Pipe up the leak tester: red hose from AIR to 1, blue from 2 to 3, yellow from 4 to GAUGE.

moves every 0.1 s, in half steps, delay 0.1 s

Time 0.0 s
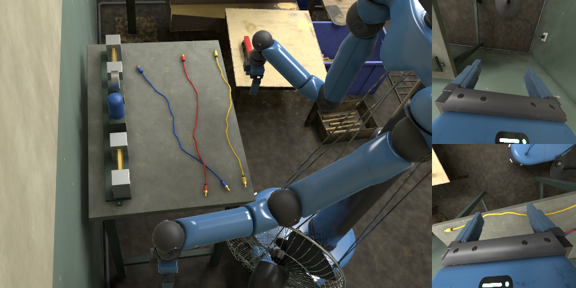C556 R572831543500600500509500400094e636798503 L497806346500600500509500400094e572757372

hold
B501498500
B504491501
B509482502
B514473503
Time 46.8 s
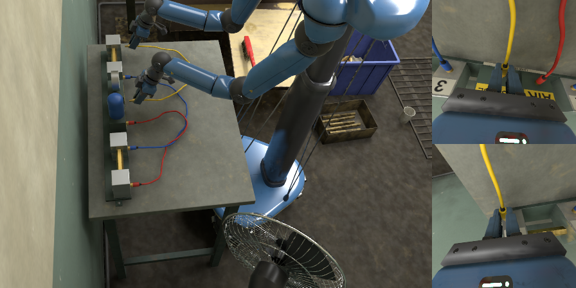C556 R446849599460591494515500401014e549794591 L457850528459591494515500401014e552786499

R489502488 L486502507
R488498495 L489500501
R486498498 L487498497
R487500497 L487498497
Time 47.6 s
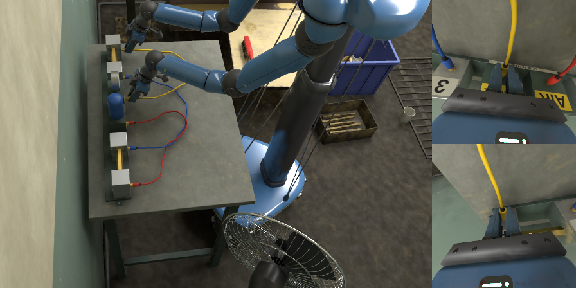C556 R442850596460591494515500401014e545792590 L452850530459591494515500401014e548784500

hold
R493498499 L495498498
R483498497 L483500497
R471500497 L471500497
R461500495 L464500496
R457500495 L459502494
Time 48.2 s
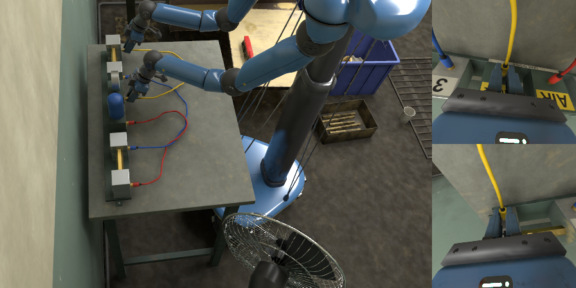C556 R441850596461592494515500401014e541791591 L451850529460592494515500401014e544781501

R448502495 L452502493
R443502493 L450502494
R450502494 L449502492
R453502495 L453502495
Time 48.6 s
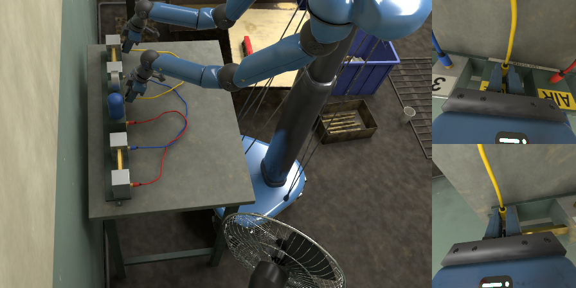C556 R440850596463593494515499401014e537789591 L450850529462592494515500401014e540778502

R468500498 L469500496
R485500501 L486500498
R498498501 L500500500
R507498501 L509498500
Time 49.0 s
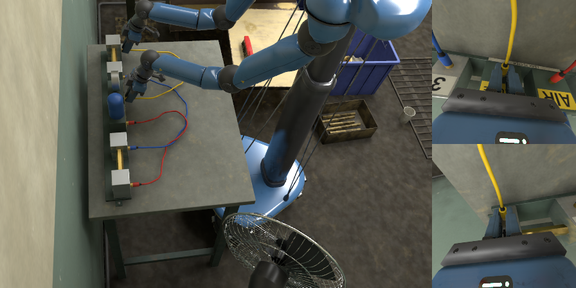C556 R440850596462592494515500401014e542791590 L450850529461592494515500401014e545782501

R507498501 L509498500
hold
hold
R506498499500500500526 L508498498500498500526
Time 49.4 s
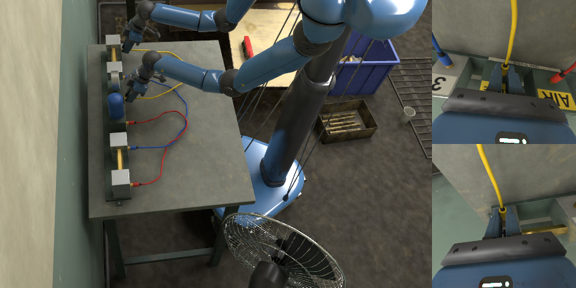C556 R440850596459591494515500401014e543792590 L450850529459591494515501401014e546783500

hold
hold
L511498499499500498500
hold
